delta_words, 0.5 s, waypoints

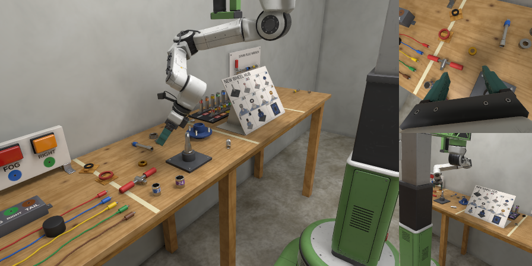R -156 424 954, -56 83 5, 13 2 99, 76. Base. Camera 567, -2 40 92, 100 5 0

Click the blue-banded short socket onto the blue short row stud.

R left 12 down 8 near 152 tipaway 1 ccw 17 tipleft 1 B500500500
